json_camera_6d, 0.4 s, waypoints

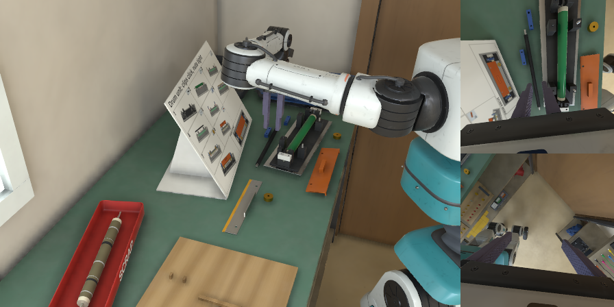R 785 -262 1237, -1 83 55, 96 -15 23, 128. L 123 -85 1392, 0 84 55, 94 19 -29, 24. Base. Camera 782, 1 -83 -55
{"right": {"position": [0.785, -0.262, 1.237], "rotation": [-0.276, -0.535, 0.799, 0.961, -0.146, 0.234], "gripper": 0.128}, "left": {"position": [0.123, -0.085, 1.392], "rotation": [0.349, -0.510, 0.786, 0.937, 0.194, -0.290], "gripper": 0.024}, "base": [0.000, 0.000, 0.000]}

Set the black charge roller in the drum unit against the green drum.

{"right": {"position": [0.785, -0.261, 1.237], "rotation": [-0.276, -0.534, 0.799, 0.961, -0.146, 0.234], "gripper": 0.128}, "left": {"position": [0.119, -0.056, 1.433], "rotation": [0.333, -0.519, 0.787, 0.943, 0.194, -0.271], "gripper": 0.024}, "base": [0.000, 0.000, 0.000]}
